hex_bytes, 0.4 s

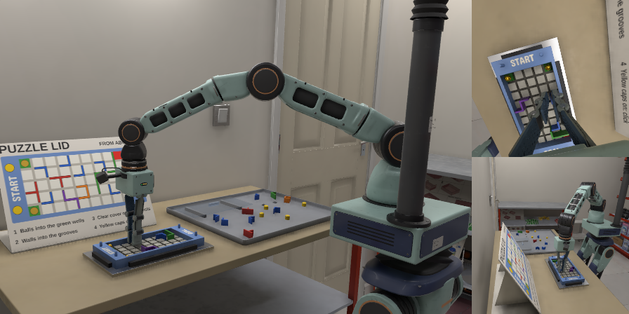R -254 417 1139, 0 100 2, -67 -1 74, 11. Base. Camera 459, 1 17 99, 100 -3 0

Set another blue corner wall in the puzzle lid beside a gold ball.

68487466980880180EDE9800800800
